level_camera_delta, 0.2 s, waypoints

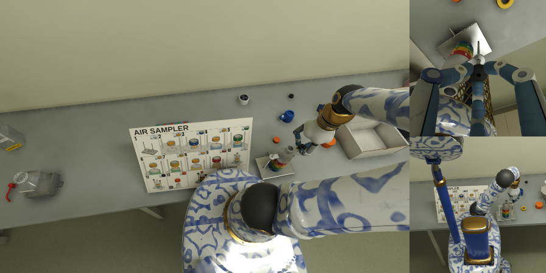R 358 599 304, 0 100 0, 65 0 -76, 19, tips 0 -15 146, 15 9 146, -16 9 146. Base. Head -6 60. Camera 782, 0 87 50, 100 0 0

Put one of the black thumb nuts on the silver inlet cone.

R500505500500500500485t500512494i485491492m516491491 B500500500
